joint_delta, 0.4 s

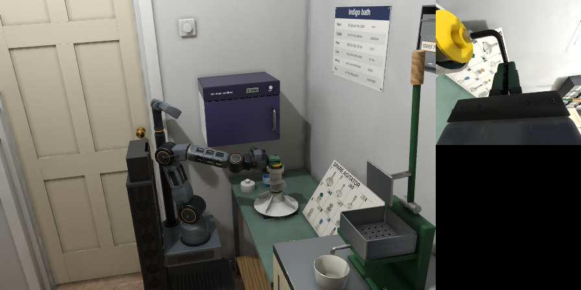R joints 26 -25 125 117 21 -29, 460 -125 293, 99 -12 -1, 1 1 100, 6. Torso joints 175. Base. Camera 8 -1577 963, 12 93 -36, 99 -15 -6

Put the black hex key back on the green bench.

R500499483463492540494 B500500500
